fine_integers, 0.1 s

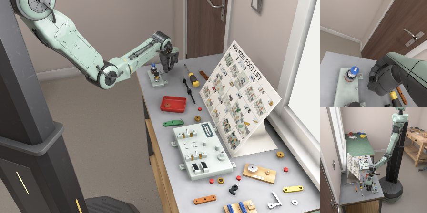R 712 -146 45, 3 1 -100, 100 1 3, 16, tips 20 39 148, 30 73 149, 7 74 149, -13 51 67. Base. Camera -578 -664 965, 70 31 -65, 37 -93 -5
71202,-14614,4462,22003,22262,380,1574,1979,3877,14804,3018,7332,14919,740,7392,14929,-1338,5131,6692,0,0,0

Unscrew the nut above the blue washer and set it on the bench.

71146,-14551,2450,21961,22239,392,109,1979,4177,14704,3018,7132,14819,740,7191,14829,-1336,5135,6684,-9,0,-3
